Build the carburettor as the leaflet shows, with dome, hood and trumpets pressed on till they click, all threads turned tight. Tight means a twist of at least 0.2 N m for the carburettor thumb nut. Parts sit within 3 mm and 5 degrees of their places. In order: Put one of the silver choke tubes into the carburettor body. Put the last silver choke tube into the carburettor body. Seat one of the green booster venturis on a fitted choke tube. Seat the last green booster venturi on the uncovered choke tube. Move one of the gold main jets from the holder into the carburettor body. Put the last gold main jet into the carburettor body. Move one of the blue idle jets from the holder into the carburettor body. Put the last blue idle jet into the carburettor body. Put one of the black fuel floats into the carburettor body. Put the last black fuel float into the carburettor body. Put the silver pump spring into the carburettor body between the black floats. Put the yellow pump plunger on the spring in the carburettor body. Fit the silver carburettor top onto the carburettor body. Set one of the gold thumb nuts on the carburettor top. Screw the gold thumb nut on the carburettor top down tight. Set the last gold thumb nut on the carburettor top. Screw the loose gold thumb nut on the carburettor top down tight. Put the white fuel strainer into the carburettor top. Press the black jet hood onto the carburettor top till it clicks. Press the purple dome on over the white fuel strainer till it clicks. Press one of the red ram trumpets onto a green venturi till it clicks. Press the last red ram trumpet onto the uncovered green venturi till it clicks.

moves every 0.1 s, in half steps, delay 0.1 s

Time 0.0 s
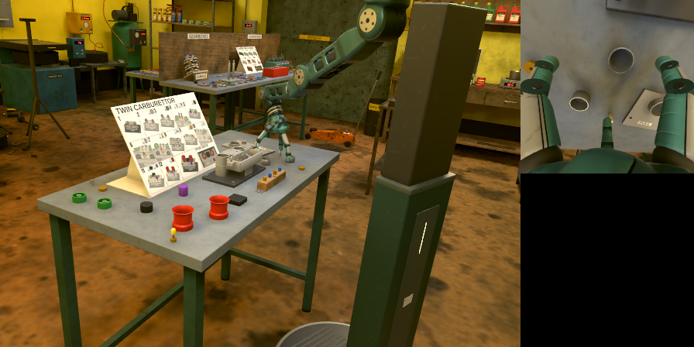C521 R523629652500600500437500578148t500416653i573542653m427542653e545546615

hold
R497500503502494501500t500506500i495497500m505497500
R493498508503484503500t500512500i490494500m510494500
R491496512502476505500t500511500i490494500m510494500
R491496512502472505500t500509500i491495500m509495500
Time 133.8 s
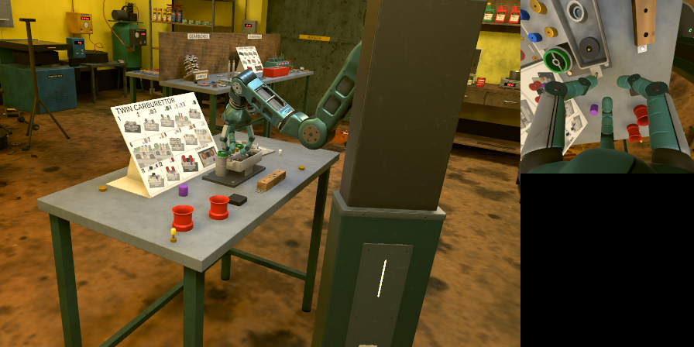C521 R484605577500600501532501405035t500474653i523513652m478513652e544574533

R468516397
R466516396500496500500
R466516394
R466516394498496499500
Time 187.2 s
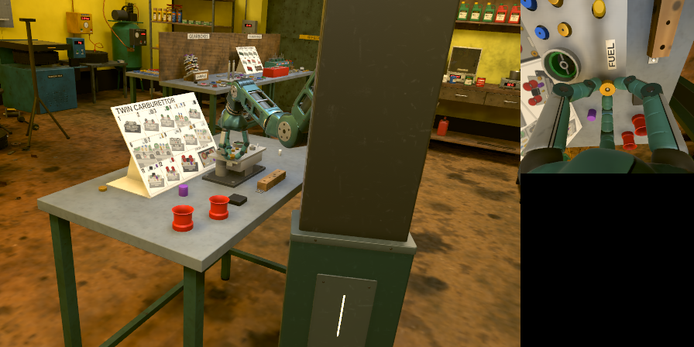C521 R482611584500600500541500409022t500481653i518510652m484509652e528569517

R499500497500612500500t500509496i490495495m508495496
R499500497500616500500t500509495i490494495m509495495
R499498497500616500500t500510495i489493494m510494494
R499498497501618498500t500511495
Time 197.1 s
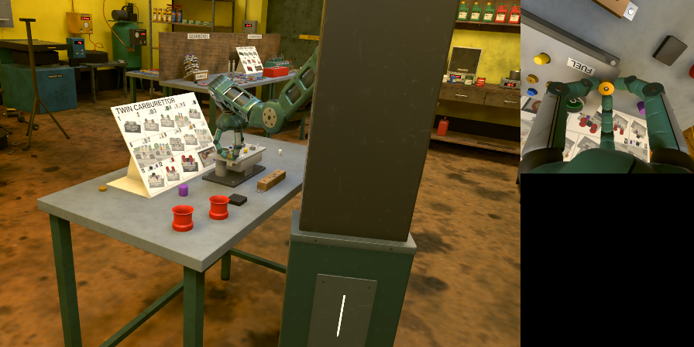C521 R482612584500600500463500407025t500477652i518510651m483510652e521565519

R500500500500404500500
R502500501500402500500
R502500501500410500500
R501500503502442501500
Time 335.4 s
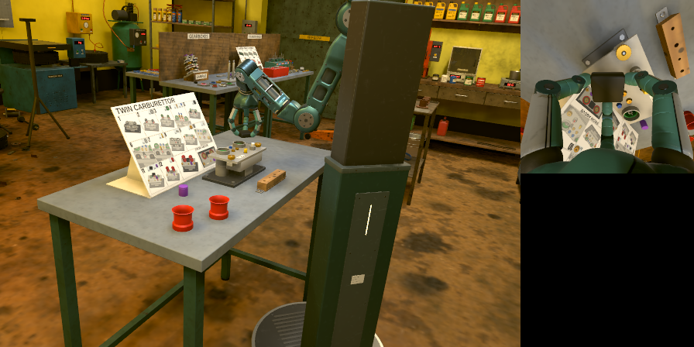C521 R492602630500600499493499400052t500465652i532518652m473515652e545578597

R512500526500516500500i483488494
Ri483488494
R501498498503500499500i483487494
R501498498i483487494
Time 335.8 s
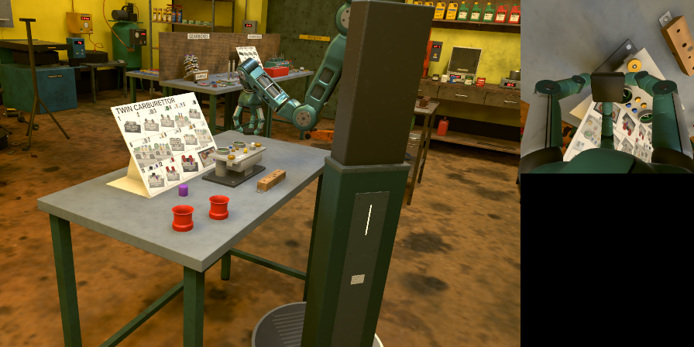C521 R495602637500600499480499402052t500465652i532518652m473515652e545577600

Ri483487494
Ri483487494 B500500500
Ri483487494 B497500496
Ri483487494 B493500487
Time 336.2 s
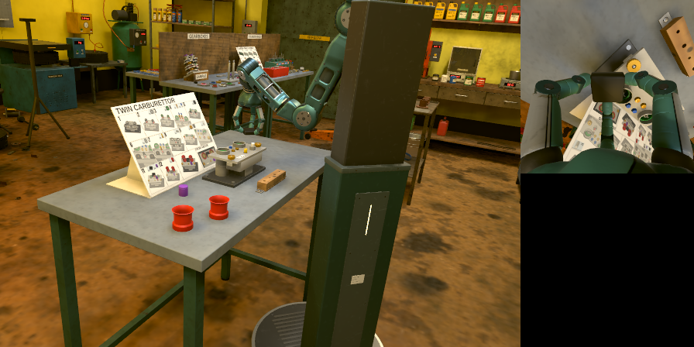C521 R495602637501600500480500402052t500465652i532518652m473515652e545577600

Ri484487494m513493495 B488500478
Ri484487494 B484500472
Ri484487494m513493495 B480500465
Ri484487494m513493495 B476501457
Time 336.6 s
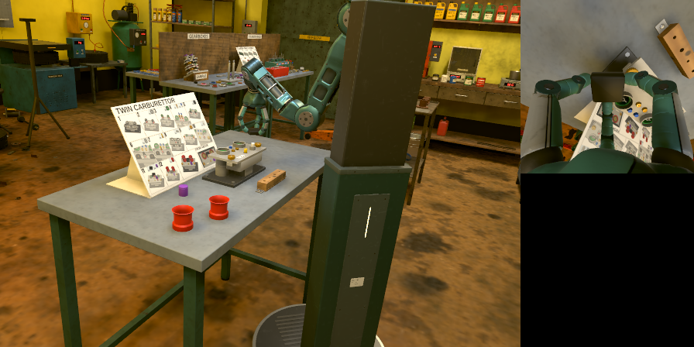C521 R501602639501600500473500404052t500465652i532518652m473515652e548577598

R500500500i484486494m513493495 B472501449
R502500501i484486494m513493495 B468501444
Ri484486494 B465501439
Ri484486494 B463501432
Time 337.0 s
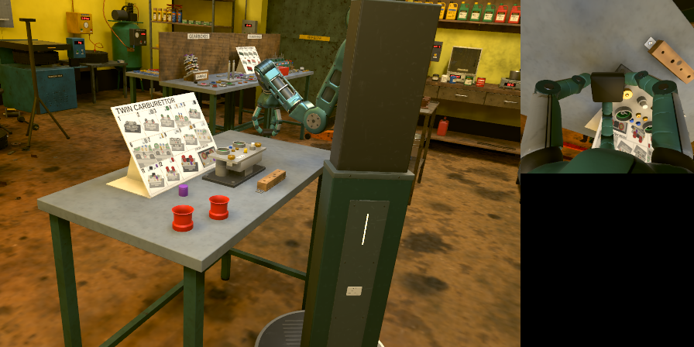C521 R516602639501600500458500409052t500465652i532518652m473515652e555577591

Ri484486494 B462502426
R500500500i484486493 B461502422
Ri484486493m513493495 B460502420
Ri484486493m513493495 B459502420
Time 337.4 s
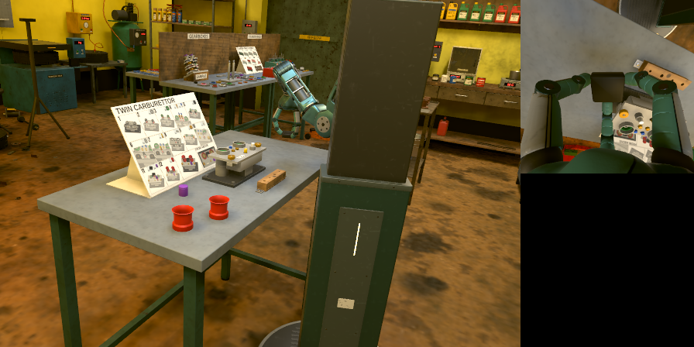C521 R539602634500600500436500423052t500465652i532518652m473515652e565577576

Ri484486493m513493495 B459502418
Ri484486493 B460502419
Ri484486493 B462502421
Ri484486494 B464502425
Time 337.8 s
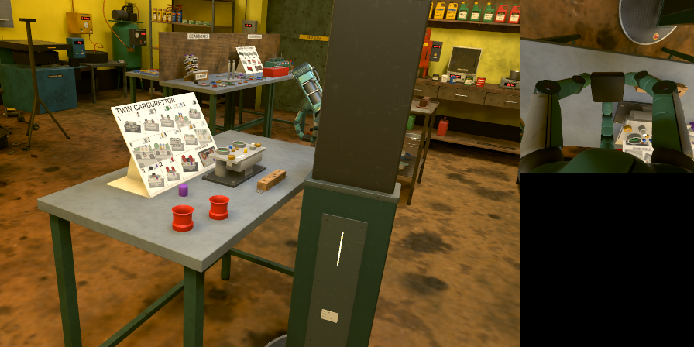C521 R556602625500600500422500438052t500465652i532518652m473515652e569577565

Ri484486494 B466502430
Ri484486494 B469502436
Ri484486493m512493495 B473501443
Ri484485493 B477501451
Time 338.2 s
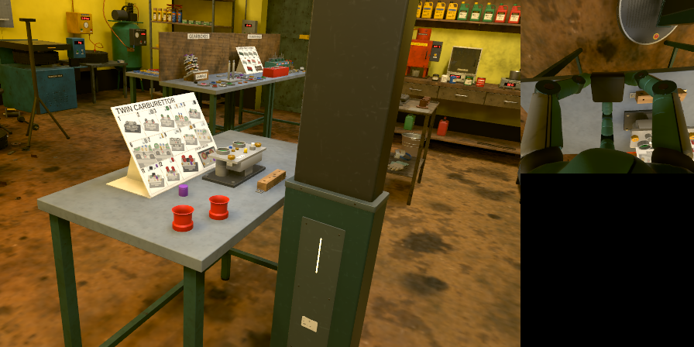C521 R570602614500600500411500455052t500465652i532518652m473515652e571577552

R499500502i484485493 B480501459
Ri484485494 B484501467
Ri484485494m512494496 B489501477
R499500502i484485494 B495500487
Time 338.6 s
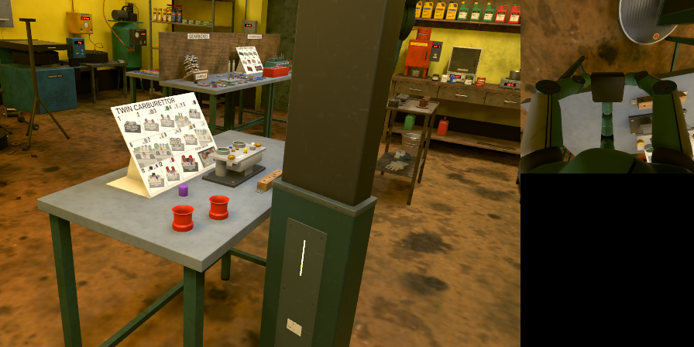C521 R578602606500600500406500467052t500465652i532518652m473515652e571577545

R499500502i484485493 B498500496
Ri484485493 B499500505
Rt501515495i484485493 B498500515
R498500499i484485493 B497500526
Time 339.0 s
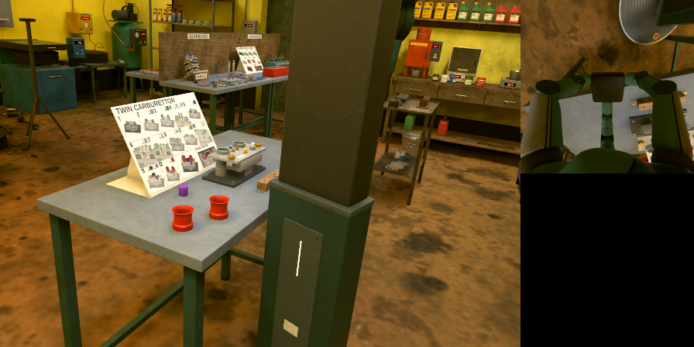C521 R578602605500600500405500468052t500465652i532518652m473515652e571577544

R496500499i484485494 B496500536
Rt501514496i485485494 B494500545
Ri485485494m511494496 B493500554
R498500499i484485494 B492500562
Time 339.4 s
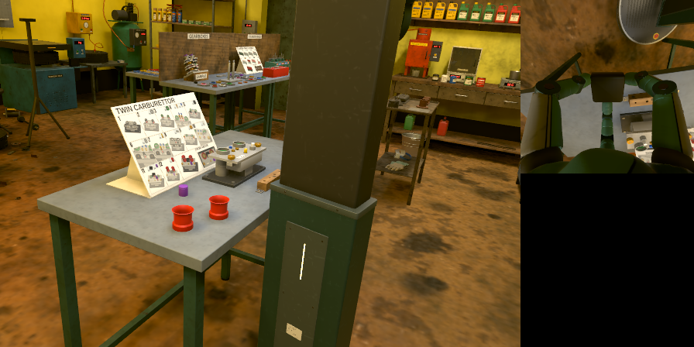C521 R564602605500600500410500457052t500465652i532518652m473515652e563577542

Ri484485493 B492500568
Ri484485493 B491500574
Ri484485493 B490500579
Ri484485493m511494496 B489500583
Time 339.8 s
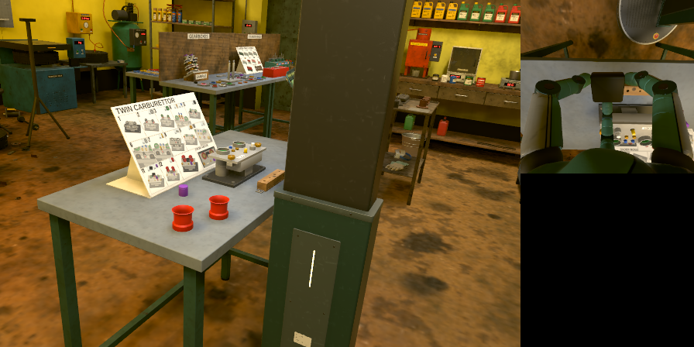C521 R545602601501600500418500443052t500465652i532518652m473515652e555577540

R498498499i485485493m511494496 B489499586
Ri485485493m511494496 B489499588
R500500500i485485493m511494496 B489499588
Ri485485494m511494496 B489499586
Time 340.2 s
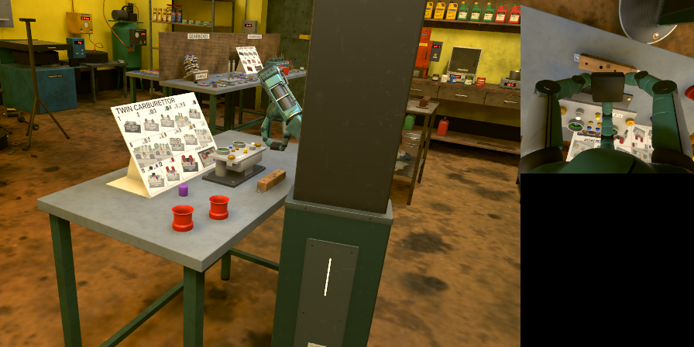C521 R519602590501600500434500425052t500465652i532518652m473515652e543577534

Ri485485494m511494496 B489499583
Ri485485494 B490499580
Ri485485494 B491500575
Ri485485493m510494496 B491500570
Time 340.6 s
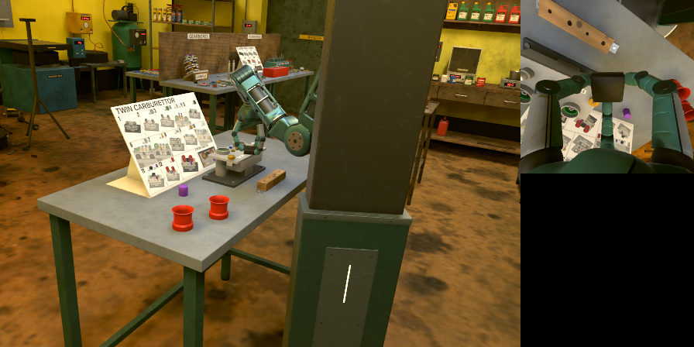C521 R496602574501600500454500411052t500465652i532518652m473515652e534577525

Ri485484493 B491500563
Ri485484494 B493500556
R502498501t501514496i486485494 B494500547
Rt501514496i486485494 B495500537
